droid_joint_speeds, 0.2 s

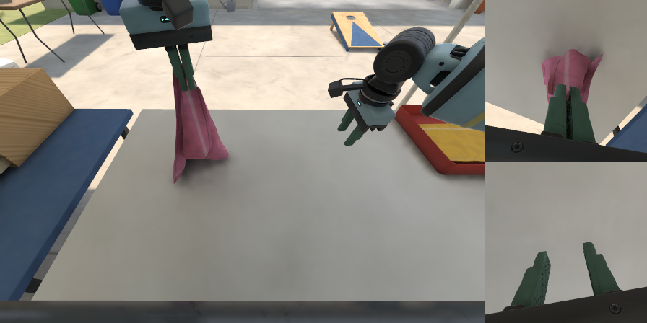R joints 116 47 -84 94 85 -89 -50, 572 -275 186, 14 1 -99, 98 10 14, 38. L joints 146 24 -98 86 112 -93 74, 529 102 353, 9 -2 -100, -22 97 -4, 3. Torso joints 409. Base. Head 0 50. Camera 189 0 530, 64 0 -77, 0 -100 0

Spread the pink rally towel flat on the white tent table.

[0.00, 0.00, 0.00, 0.00, 0.00, 0.00, 0.00, 0.65, 0.20, -0.15, 0.07, -0.01, 0.10, -0.08, 0.68, 0.98, 0.000, 0.000, 0.000, 0.00, 0.00, 0.00]
